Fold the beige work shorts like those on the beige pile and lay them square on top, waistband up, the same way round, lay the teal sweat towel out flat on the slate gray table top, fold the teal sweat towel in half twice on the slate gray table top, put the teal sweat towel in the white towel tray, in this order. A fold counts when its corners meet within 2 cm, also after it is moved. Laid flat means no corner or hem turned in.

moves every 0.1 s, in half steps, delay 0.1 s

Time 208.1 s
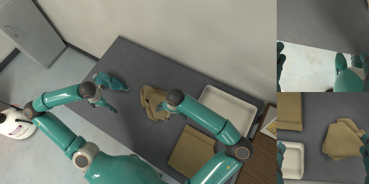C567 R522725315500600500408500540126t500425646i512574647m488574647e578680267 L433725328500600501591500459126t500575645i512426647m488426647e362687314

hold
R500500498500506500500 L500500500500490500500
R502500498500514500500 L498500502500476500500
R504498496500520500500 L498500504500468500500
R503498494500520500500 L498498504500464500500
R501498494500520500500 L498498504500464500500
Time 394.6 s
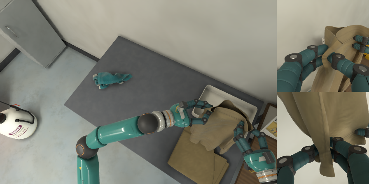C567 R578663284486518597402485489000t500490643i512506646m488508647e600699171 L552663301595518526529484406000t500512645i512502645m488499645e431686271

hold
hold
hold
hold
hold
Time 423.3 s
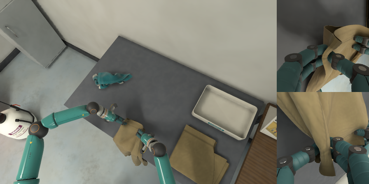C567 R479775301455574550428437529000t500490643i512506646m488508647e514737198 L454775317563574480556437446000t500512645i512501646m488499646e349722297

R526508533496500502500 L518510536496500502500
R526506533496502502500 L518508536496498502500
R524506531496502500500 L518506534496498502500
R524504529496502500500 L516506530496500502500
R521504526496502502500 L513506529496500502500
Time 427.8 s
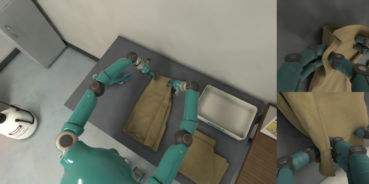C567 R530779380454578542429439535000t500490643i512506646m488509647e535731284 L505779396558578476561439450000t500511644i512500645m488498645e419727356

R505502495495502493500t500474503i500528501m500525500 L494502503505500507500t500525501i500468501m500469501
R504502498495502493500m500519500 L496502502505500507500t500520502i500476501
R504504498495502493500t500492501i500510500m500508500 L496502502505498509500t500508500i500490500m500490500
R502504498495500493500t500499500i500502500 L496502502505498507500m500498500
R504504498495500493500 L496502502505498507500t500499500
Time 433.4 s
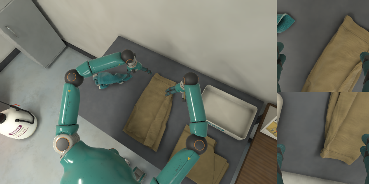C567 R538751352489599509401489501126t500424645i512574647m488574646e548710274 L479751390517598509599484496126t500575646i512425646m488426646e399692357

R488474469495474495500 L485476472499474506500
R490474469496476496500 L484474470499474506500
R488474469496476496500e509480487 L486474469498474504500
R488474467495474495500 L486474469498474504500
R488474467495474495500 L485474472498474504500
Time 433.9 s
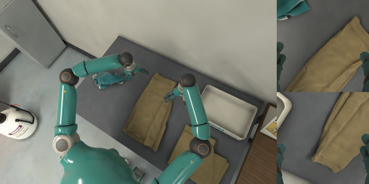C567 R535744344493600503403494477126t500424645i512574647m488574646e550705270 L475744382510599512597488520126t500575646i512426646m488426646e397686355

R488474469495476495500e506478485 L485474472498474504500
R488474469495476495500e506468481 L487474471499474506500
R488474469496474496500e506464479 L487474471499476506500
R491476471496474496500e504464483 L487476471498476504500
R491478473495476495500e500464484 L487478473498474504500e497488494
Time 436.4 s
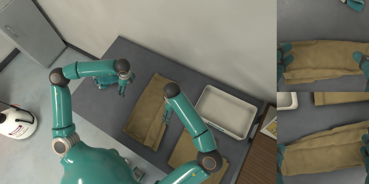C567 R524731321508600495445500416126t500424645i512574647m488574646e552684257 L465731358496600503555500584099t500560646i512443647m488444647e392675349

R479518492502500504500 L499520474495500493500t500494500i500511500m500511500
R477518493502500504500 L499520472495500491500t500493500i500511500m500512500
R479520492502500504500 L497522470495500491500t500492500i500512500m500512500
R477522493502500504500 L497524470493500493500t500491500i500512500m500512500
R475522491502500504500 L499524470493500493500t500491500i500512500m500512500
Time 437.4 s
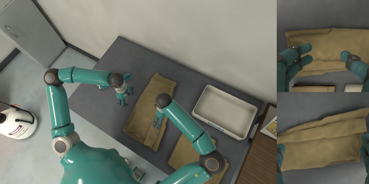C567 R512742317501600499445500416126t500424645i512574647m488574646e554688256 L464744342510599494555500584045t500538646i512475647m488476647e383679351

R475526491502500504500 L496528468495500493500t500487499i500505499m500505499e486506502
R475524493502500504500 L496526468495500491500t500486500i500503500m500502500e486504500
R475526493502500504500 L498526468495500491500t500492498i500508498m500507498
R477526495502500504500 L499528470493500493500t500497500i500501500m500501500
R477524497502500504500 L499526472493500493500t500495498i500503499m500503499
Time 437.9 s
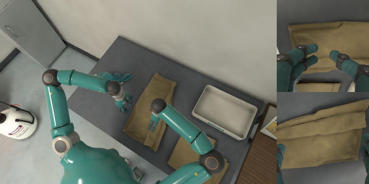C567 R504750315497600502446500416126t500424645i512574647m488574646e555691257 L463752332518598489555499584016t500519645i512486646m488486646e380682352

R479524494502500504500 L497526474495500493500t500498501i500498501m500498501
R481524494502500504500 L497526476495500493500
R483524496502500504500 L499524476495500493500t500500501
R484524498503500506500 L499524478495500493500i500499500
R486524500 L498524482495500493500
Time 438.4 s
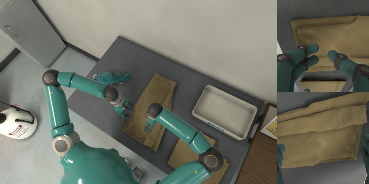C567 R499756314494600504446500416126t500424645i512574647m488574646e555693258 L463758326524596484555500584015t500517646i512485647m488485647e378685353

R488524501502500504500 L498522484495500493500
R488524501 L498522484497500494500
R490524499 L500522486
R490524501500500502500 L500524486
R490526503 L501524488498500498500
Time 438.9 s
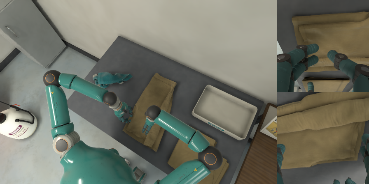C567 R495763314491599506446500416126t500424645i512574647m488574646e555698261 L463765321529594482555499584015t500517646i512485647m488485647e378688354

R492526503e497506508 L501524488e510502503
R490528501 L501524488
R490528501502500502500 L500524486
R492528501 L501524488
R492526501 L499522490
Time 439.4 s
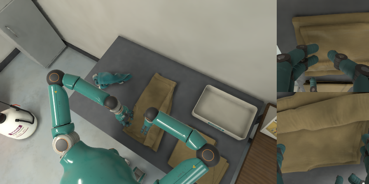C567 R492770314490599506446500416126t500424645i512574647m488574646e555701263 L463772317530593481555500584015t500517646i512485647m488485647e381690356

R492526501 L499522490500500498500
R494524501 L501520490
R494522503502500502500 L501518492
R494520501 L501516492498500498500
R496518500 L499514492
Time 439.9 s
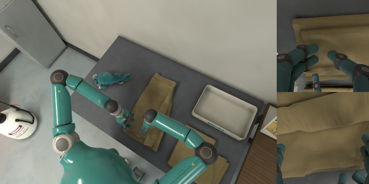C567 R490777315489599507446500416126t500424645i512574647m488574646e554705265 L463777315531593480555500584015t500517646i512485647m488485647e384693357

R496514500 L499512494
R496510500 L500510496
R498506500 L500506498
hold
R500500500500500502500
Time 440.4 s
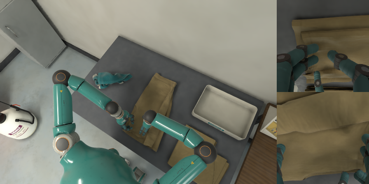C567 R490780315489599507446500416126t500424645i512574647m488574646e554707266 L463780314531593479555500584015t500517646i512485647m488485647e384694357

hold
hold
L500504500
L500510500
L502514498
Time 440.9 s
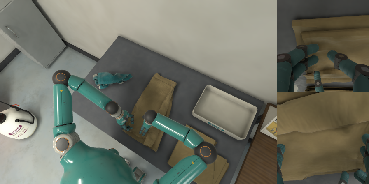C567 R489780315488599507446500416126t500424645i512574647m488574646e554707265 L463781314531593479555500584015t500517646i512485647m488485647e385694358

L502516498
L500518498
L500518498e506504503
L502516498
L502516500
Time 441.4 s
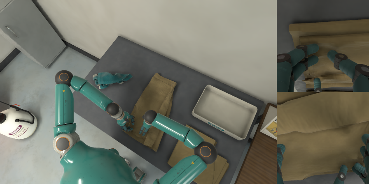C567 R490780315488599507446500416126t500424645i512574647m488574646e554707265 L463785313531593479555500584015t500517646i512485647m488485647e387696358

L500512500
L500510498
hold
Li500498501
L500506502
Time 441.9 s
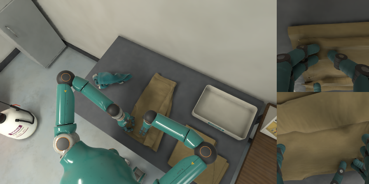C567 R489780315488599508446500416126t500424645i512574647m488574646e554707265 L463787313531593479555500584014t500517646i512486645m488485647e388698359

Li500497502
hold
L498506500
L496506500i500497503
L492506499i500496503
L490506499
L488506499i500494503
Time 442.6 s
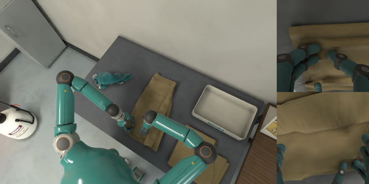C567 R490780315488599507446500416126t500424645i512574647m488574646e554707265 L463787312532593479555500584014t500517646i512487646m488485647e387698359

L486506498i500493503
L486506498i500492503
L486506498
L483506496i500490504
L483506496
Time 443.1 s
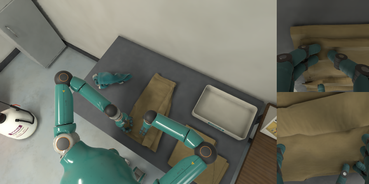C567 R490780315488599507446500416126t500424645i512574647m488574646e554707265 L460787312532593479555500584013t500517646i512488646m488485647e385698359

L488506497i500489504
L488508497i500488504
L490508497
L490508497i500487504
hold
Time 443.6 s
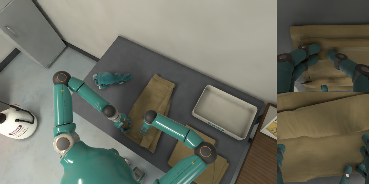C567 R490780315488599507446500416126t500424645i512574647m488574646e554707265 L457787311532593479555500584014t500517646i512488646m488485647e382698358

Li500486504
hold
Li500485504
L496506500t500503500i500481503m500496500
L498498500502500504500t500512500i500471502m500488500
L500490500505500507500t500513500i500468501m500487500
L502482500505500507500i500473499e521476493
L504476502505500507500
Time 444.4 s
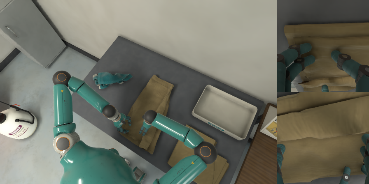C567 R489780315488599507446500416126t500424645i512574647m488574646e554707265 L457786311529594481555500584037t500525646i512466648m488477647e383697358

L504478504505500507500i500507499
L504484502505500507500i500516500
L502492502505500507500i500516500
L502498502503500506500i500510500
L502502500502500504500
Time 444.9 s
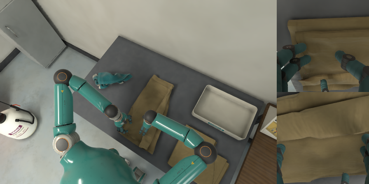C567 R490780315488599507446500416126t500424645i512574647m488574646e554707265 L458781312523596486555500584044t500530646i512466647m488472647e388691357

L502502500503500506500
L500502500503500506500
L500502500504500504500
L500504500
L500508500500500502500
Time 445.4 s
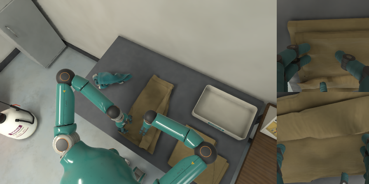C567 R490780315488599507446500416126t500424645i512574647m488574646e554707265 L458782312518598489555499584042t500530646i512471647m488472647e392690357

L500512500
L500514500
L500514500
L500514500
L500512500
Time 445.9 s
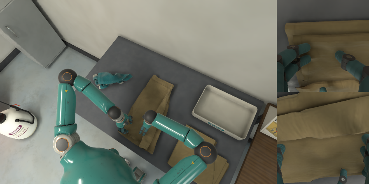C567 R490780315488599507446500416126t500424645i512574647m488574646e554707265 L458785312517598489555500584042t500530646i512471647m488472647e394692357

L500508500
hold
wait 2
Lt500494500i500506500m500506500
hold
Lt500494500
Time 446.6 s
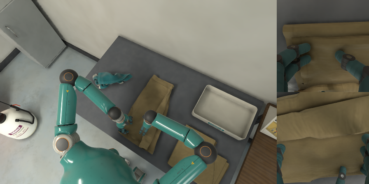C567 R490780315488599507446500416126t500424645i512574647m488574646e554707265 L458786312517598488555500584040t500529646i512471647m488472647e394693358

Lt500494500i500506500m500506500
Lt500494500i500506500m500506500
Lt500494500i500506500m500506500
Lt500494500i500506500m500506500
Lt500493500i500506500m500506500
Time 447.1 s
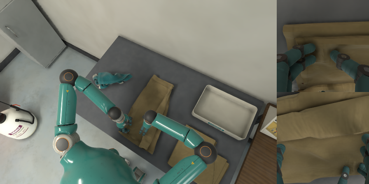C567 R490780315488599507446500416126t500424645i512574647m488574646e554707265 L458786312517598488555500584022t500520646i512481647m488482647e394693357

Lt500493499i500506499m500506499
Lt500493499i500506499m500506499
Lt500493499i500506500m500506500
Lt500494499i500505500
Lt500494499i500505500m500504500
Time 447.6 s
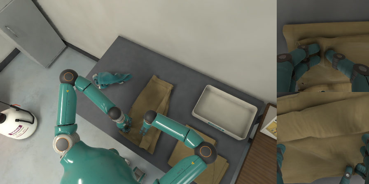C567 R490780315488599507446500416126t500424645i512574647m488574646e554707265 L458786312518598489555500584006t500512646i512488647m488490647e394693357

Lt500494500i500506500m500505500
Li500506500m500505500
Lt500494500i500507500m500506500
Lt500498499i500508499m500507499
Lt500495498i500505498m500504498
Lt500482492i500514494m500513494
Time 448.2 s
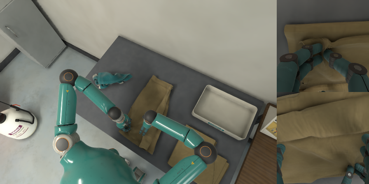C567 R490780315488599507446500416126t500424645i512574647m488574646e554707265 L458786312517598488555500584000t500510648i512493649m488494648e394693357

Lt500471484i500522488m500521488
Lt500465477i500528484m500528484
L500502500m500527484
Li500527484
hold
hold
Li500525485
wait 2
L500496500
L498492500
L498488500
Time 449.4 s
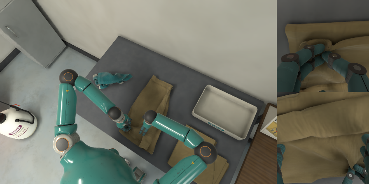C567 R490780315488599507446500416126t500424645i512574647m488574646e554707265 L458786312517598488555500584000t500506646i512495647m488496647e394693357

L498486498e494486497
L498484498e495484495
L496484500
L496486500
L498490500
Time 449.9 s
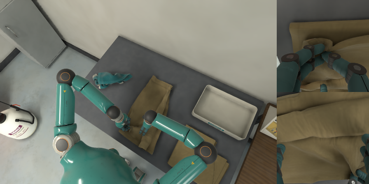C567 R490780315488599507446500416126t500424645i512574647m488574646e554707265 L457782312518598489555500584000t500506646i512495647m488496647e392690356

hold
hold
hold
R494500501 L496500500
R488502501 L492502503
R482502502e487492514 L491504507
